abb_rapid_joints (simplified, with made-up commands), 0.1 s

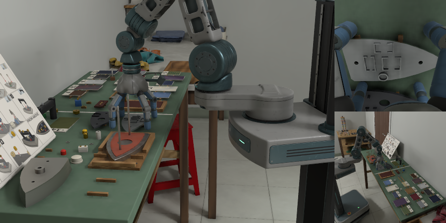R joints 17 22 11 133 0 36 -65, 438 -229 23, 0 0 -100, 91 43 0, 144, tips 0 -81 158, 81 0 157, 0 81 157, -81 0 158. Torso joints 581. Base. Camera 581 1165 493, -17 -94 -31, -98 19 -2
MoveAbsJ [16.8,22.4,10.9,132.7,0.3,36.2,-64.6], v10, fine, tool0;
g_MoveTo 143.7;
Set_thumb [0.0,-81.2,157.5];
Set_index [81.0,0.0,157.4];
Set_middle [0.0,81.5,157.2];
Set_ring [-81.2,0.0,157.8];
Set_torso [581.1];
Set_base [0.0,0.0,0.0];

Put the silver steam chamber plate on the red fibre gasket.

MoveAbsJ [16.9,22.4,11.6,132.9,0.3,35.2,-64.6], v50, fine, tool0;
g_MoveTo 143.8;
Set_thumb [0.0,-81.3,157.5];
Set_index [81.2,0.0,157.4];
Set_middle [0.0,81.6,157.2];
Set_ring [-81.3,0.0,157.8];
